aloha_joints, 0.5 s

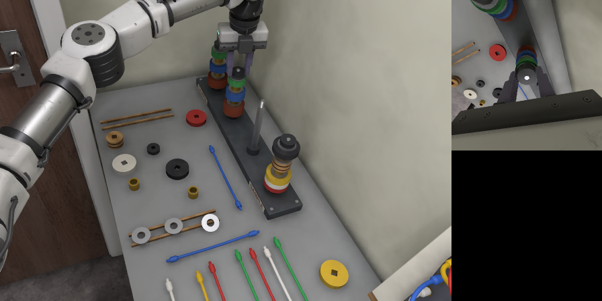R joints -26 99 92 42 -97 -95 116, 930 55 980, 0 0 -100, 74 -67 0, 33. Torso joints 630. Base. Camera 250 -369 1555, 57 36 -74, 61 -79 8
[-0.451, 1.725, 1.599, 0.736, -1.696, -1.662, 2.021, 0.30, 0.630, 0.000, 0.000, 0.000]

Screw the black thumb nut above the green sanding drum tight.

[-0.452, 1.725, 1.599, 0.736, -1.697, -1.660, 2.420, 0.21, 0.631, 0.000, 0.000, 0.000]
